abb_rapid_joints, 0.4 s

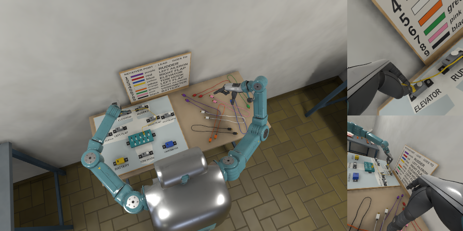R joints 66 60 -1 89 100 -106 -11, 470 -390 250, -4 31 -95, 75 63 18, 72, tips 15 -12 123, 16 105 124, 6 44 74. L joints 102 35 -91 74 64 -61 47, 695 218 72, 2 -1 -100, -100 0 -2, 0, tips 15 -37 124, 17 -53 125, 7 -44 68. Torso joints 227. Base. Camera -43 74 1356, 41 -13 -90, -33 -94 -2
T_ROB_R: MoveAbsJ [66.0,59.7,-0.9,89.4,100.2,-105.8,-11.3], vmax, fine, tool0;
T_ROB_R: g_MoveTo 71.8;
T_ROB_R: Set_thumb [15.2,-12.3,123.0];
T_ROB_R: Set_index [15.6,105.3,123.8];
T_ROB_R: Set_middle [6.2,43.7,74.2];
T_ROB_L: MoveAbsJ [102.1,34.9,-91.1,74.4,64.3,-60.8,46.7], vmax, fine, tool0;
T_ROB_L: g_MoveTo 0.0;
T_ROB_L: Set_thumb [15.1,-37.4,124.0];
T_ROB_L: Set_index [16.7,-53.2,125.0];
T_ROB_L: Set_middle [6.7,-44.0,67.8];
Set_torso [226.7];
Set_base [0.0,0.0,0.0];

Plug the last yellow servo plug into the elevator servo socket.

T_ROB_R: MoveAbsJ [66.4,59.6,-1.2,89.3,100.1,-105.9,-11.2], vmax, fine, tool0;
T_ROB_R: Set_thumb [15.0,-12.0,123.1];
T_ROB_R: Set_index [15.9,105.6,124.2];
T_ROB_R: Set_middle [6.0,43.9,74.4];
T_ROB_L: MoveAbsJ [101.6,34.6,-91.5,74.1,64.3,-61.2,46.6], vmax, fine, tool0;
T_ROB_L: Set_thumb [15.2,-38.5,123.9];
T_ROB_L: Set_index [16.8,-52.5,124.9];
T_ROB_L: Set_middle [6.7,-44.0,71.1];
